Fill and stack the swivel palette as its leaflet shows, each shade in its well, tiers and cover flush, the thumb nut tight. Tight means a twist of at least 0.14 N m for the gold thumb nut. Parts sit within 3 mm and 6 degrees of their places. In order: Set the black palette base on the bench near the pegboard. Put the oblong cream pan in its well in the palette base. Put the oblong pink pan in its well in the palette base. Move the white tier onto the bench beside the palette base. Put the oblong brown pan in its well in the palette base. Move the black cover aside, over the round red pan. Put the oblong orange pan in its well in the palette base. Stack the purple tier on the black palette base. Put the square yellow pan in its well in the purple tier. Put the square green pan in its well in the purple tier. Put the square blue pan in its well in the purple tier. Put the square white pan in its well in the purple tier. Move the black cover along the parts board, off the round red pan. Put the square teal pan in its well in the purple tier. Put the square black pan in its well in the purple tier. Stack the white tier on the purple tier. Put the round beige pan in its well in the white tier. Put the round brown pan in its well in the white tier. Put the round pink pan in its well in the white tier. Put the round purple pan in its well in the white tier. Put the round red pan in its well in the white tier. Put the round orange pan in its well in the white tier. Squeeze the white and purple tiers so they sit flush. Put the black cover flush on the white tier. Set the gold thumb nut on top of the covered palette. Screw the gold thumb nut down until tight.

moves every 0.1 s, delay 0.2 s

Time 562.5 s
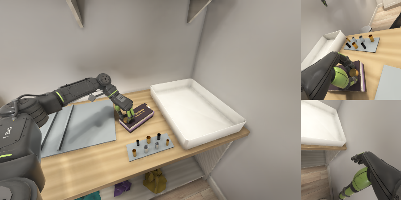C538 R604572283500600500538500592096t515488623i521606624m504606625r487607622l472604602e630549197 L467614366504600497409505541019t517470624i525435625m506437625r490457556l478458551e405562319

L501499500499535501500
L501499500499517501500
hold
hold
Lt498485495
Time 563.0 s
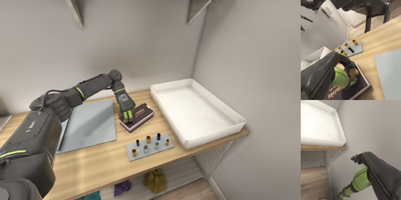C538 R604572283500600500538500592096t515488623i521606624m504606625r487607622l472604602e630549197 L467614366502600495440505579019t516470624i525434625m506436625r490457556l478458551e419563327

L499499499501495501500t499493498i499504499m500504499
L499498499501477501500t500501500i500499500m500499500e476497488
L499497499501459501500t500502500i500497500m500497500
L498497498500450500500t500504500i500495500m500495500
L498497497500449500500t500506500i499494500m500493500r500501502l500501501
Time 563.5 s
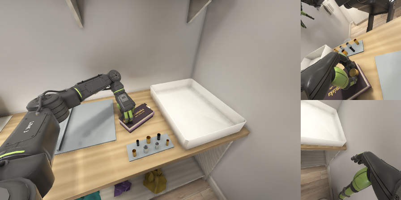C538 R604572283500600500538500592096t515488623i521606624m504606625r487607622l472604602e630549197 L467614366502600496430504571021t516471624i525434625m506436626r490457556l478458551e414563325

L498498497500448500500t500506500i499497500m500495500r500502506l501502505e459489467
L499499497501449500500t500503500r500502504l500501504
L500499496501454499500t499501500r500503504l501502504
L500498497501461499500i500501500r500502504l501501505
L500499498501464500500l501501504
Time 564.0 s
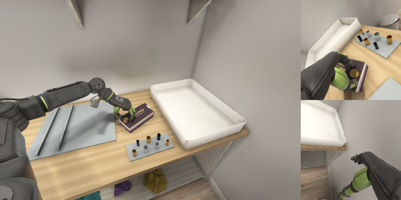C538 R604572283500600500538500592096t515488623i521606624m504606625r487607622l472604602e630550197 L466613366504600500401504486034t516478624i524428626m506429626r490459560l478460554e393559309

L500499498500465500500
L501499498500466500500r500500502l500500501
L501499498500465500500l500500501
L501499498501462500500r500499501
L501498500501458500500r500499501
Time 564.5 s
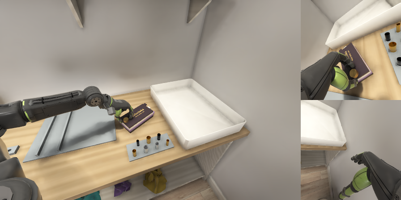C538 R604572283500600500538500592096t515488623i521606624m504606625r487607622l472604602e630549197 L466613365504600502427505432034t515478624i524429625m506429626r490461564l479461559e387557302

L501499500501454500500
L501500500501451500500
L501501500501449501500
L500501500500449501500e543513534
L500501499500463501500
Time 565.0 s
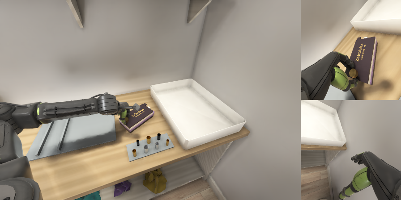C538 R604572283500600500538500592096t515488623i521606624m504606625r487607622l472604602e630549197 L467613365502600506503506400034t515478624i524429625m506428626r490460566l479461560e395561310

hold
L499500498499496501500
hold
Lt500498500i500503500m500503500
Lt500495500i500505500m500505500
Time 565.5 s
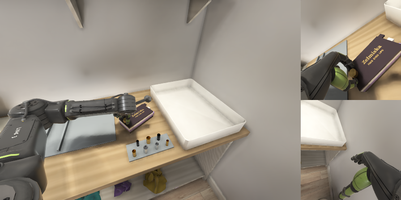C538 R603572283500600500538500592096t515488623i521606624m504606625r487607622l472604602e630550197 L467614365498600506552506415034t515478624i524429625m506428626r490460566l479461560e407565320

Lt500495500i500506500m500505500
Lt500495500i500506500m500506500
Lt500496500i500501500m500506500
Lt500496500m500500499
Lt500498499i499504499m500502499
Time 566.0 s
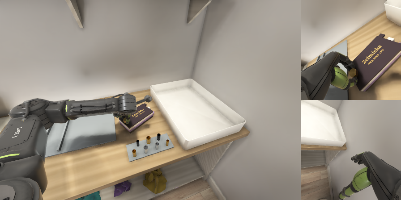C538 R604572283500600500538500592096t515488623i521606624m504606625r487607622l472604602e630550197 L467614365498600505553506415024t515473624i524433626m506433626r490460566l479461560e407565320

Lt501492498i499508498m500505498r500500499l500500499
Lt501487496i498511497m500509497r500500497l501500497
Lt501484495i498512497m500510496
Lr500500497
L500499499500511500500r500500497l501500497
L500499499500526500500
L499500499500540499500r500500497
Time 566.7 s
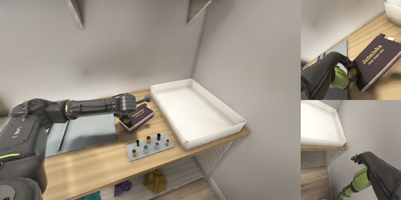C538 R604572283500600500538500592096t515488623i521606624m504606625r487607622l472604602e630550197 L467614365498600505553506415020t515470624i524434626m507435625r490460563l479461557e407565320

L499500499499549499500r500500497l500500498
L499500499500550499500
L499500499500546499500
L500500499499543499500t503484495m499508497r499499498l500499498
L500500499499539499500
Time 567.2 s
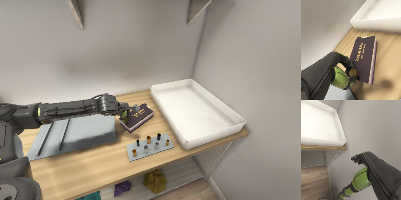C538 R604572283500600500538500592096t515488623i521606624m504606625r487607622l472604602e630550197 L467614365502600505484505401020t514470624i524435626m507436625r491460559l479461553e392560307

L500500499500535499500
L499500499500533499500
L499500500499533500500r500498499l500499499
L500500500499534500500
L500500499499536500500e512503515
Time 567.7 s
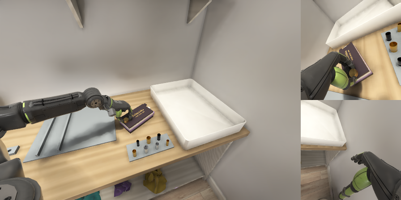C538 R604572283500600500538500592096t515488623i521606624m504606625r487607622l472604602e630550197 L466614365505600503424505435020t515470624i524435626m505436625r490459557l479460552e387558302

L500500499500542500500
L500500500500548500500
L500500500499552499500
L500500500499553500500
L500499500500554500500t501485496m501507498r500499500l500499500e549505534
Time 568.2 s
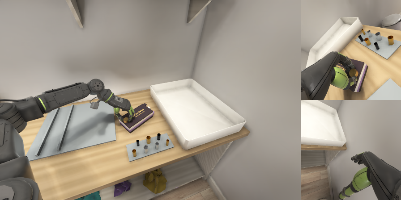C538 R604572283500600500538500592096t515488623i521606624m504606625r487607622l472604602e630549197 L466614366505600499400505501020t515470624i524435626m505436625r490458556l478459551e396560311

L500499499500553500500
L500499499500536500500
L499499499500515501500
L498499499500503501500
hold
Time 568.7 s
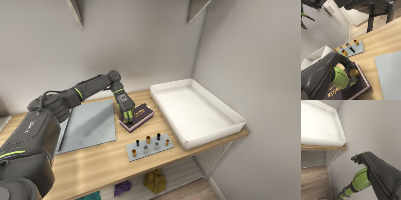C538 R603572283500600500538500592096t515488623i521606624m504606625r487607622l472604602e630549197 L467614366503600494438506578020t515471624i524435626m506437625r490457556l478458551e417564326

Lt501486496i499509497m500506498
Lt501494499i500504499m500502499
L499499499500497500500t500501500i500499500m500499500
L499499499500481501500t500503500i500497500m500497500
L498498499501461501500t500505500i499495500m500496500e462495481
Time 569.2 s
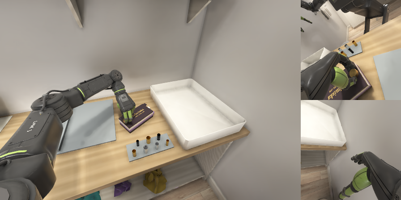C538 R603572283500600500538500592096t515488623i521606624m504606625r487607622l472604602e630549197 L467614366502600494441506580020t515471624i524435626m506436626r490457556l478458551e419564327

L498497498501451500500t501506500i499493500m500493500r500502503l500501503
L498496498501448499500t501504500i500496500m500495500r500503504
L499498498501447499500r500502507l501502506
L500499498501448500500i500501500l500501503
L501498498501453499500r500500504l500500503
